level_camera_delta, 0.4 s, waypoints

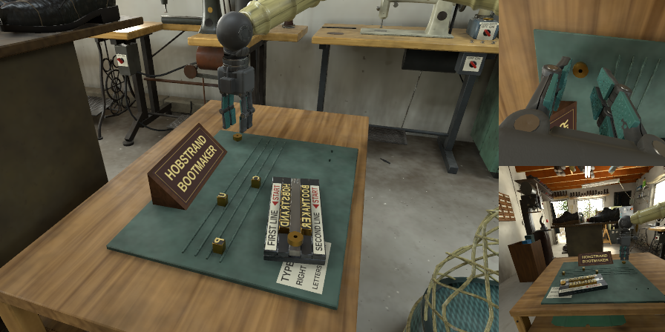R -34 364 864, 1 100 0, 87 -1 -50, 40. Base. Camera 432, 0 50 86, 100 0 0

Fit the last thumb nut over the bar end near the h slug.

R499516503500500500500 B500500500
